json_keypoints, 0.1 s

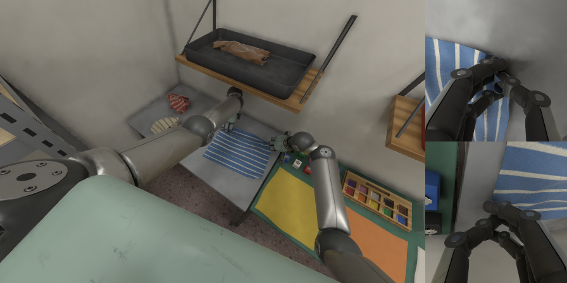R 666 -96 40, 45 24 -86, -22 96 16, 0, tips 0 -3 143, 23 -7 142, 0 9 149, -23 -9 142. L 696 173 19, -9 3 -100, 99 -6 -9, 0, tips 0 9 145, 23 5 144, 0 -9 148, -23 9 142. Base. Head 23 54. Camera 122 28 715, 53 23 -82, 39 -92 0
{"right": {"points": [612.1, -125.1, 143.4, 668.1, -105.5, 38.6, 663.6, -86.3, 41.7], "thumb": [0.0, -2.6, 142.8], "index": [23.0, -7.4, 141.6], "middle": [0.0, 9.2, 149.2], "ring": [-23.0, -8.9, 142.1]}, "left": {"points": [707.2, 169.0, 138.4, 706.1, 172.3, 18.0, 686.2, 173.4, 19.9], "thumb": [0.0, 8.6, 144.8], "index": [23.0, 4.6, 143.8], "middle": [0.0, -8.8, 148.1], "ring": [-23.0, 8.6, 142.1]}, "base": [0.0, 0.0, 0.000], "head": [0.397, 0.950]}

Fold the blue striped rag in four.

{"right": {"points": [612.3, -124.8, 143.2, 668.2, -105.3, 38.3, 663.8, -85.9, 41.5], "thumb": [0.0, 12.5, 133.8], "index": [23.0, -7.2, 141.2], "middle": [0.0, -9.1, 140.5], "ring": [-23.0, -9.4, 141.0]}, "left": {"points": [706.6, 169.3, 136.3, 705.1, 172.6, 16.0, 685.1, 173.7, 17.9], "thumb": [0.0, -11.8, 133.5], "index": [23.0, 8.8, 141.6], "middle": [0.0, 7.3, 141.5], "ring": [-23.0, 9.6, 141.2]}, "base": [-0.1, 0.1, 0.000], "head": [0.395, 0.948]}
